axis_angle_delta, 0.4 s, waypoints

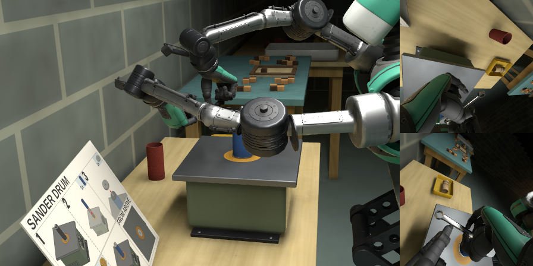R 528 -17 283, 0 -1 -100, -36 -93 1, 1, tips 18 35 106, 18 59 108, 6 44 67, -9 41 59, -20 38 54. L 589 -3 292, -46 -89 0, 0 0 100, 19, tips 15 -23 124, 15 -71 125, 6 -44 74, -10 -40 66, -22 -39 60. Base. Camera 237 1272 633, 24 -92 -30, -97 -24 -4

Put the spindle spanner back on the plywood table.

right position: 0.6 -0.9 2.5; rotation: 0.00 0.01 1.00 5.2; gripper: 0.0; thumb: 0.0 0.2 -0.1; index: 0.1 -0.3 -0.1; middle: 0.0 0.0 0.0; ring: 0.0 0.0 0.0; little: 0.1 0.0 0.0
left position: -6.1 13.9 2.4; rotation: 0.03 0.05 1.00 8.2; gripper: 1.9; thumb: 0.0 0.0 0.0; index: 0.0 0.0 0.0; middle: 0.0 0.0 0.0; ring: 0.0 0.0 0.0; little: 0.0 0.0 0.0
base: 0.0 0.0 0.0
